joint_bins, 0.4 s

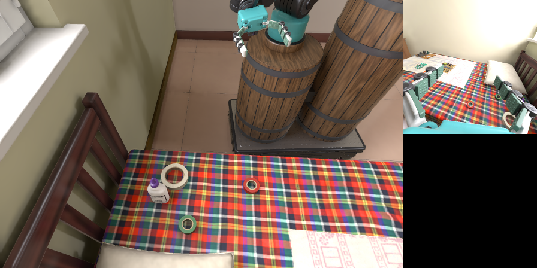R joints -37 7 152 81 64 102, 430 413 476, -19 97 -14, 98 17 -13, 116. Camera 623 991 851, 0 -60 -80, -100 2 -2

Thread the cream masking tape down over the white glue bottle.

133 176 155 102 128 139 255
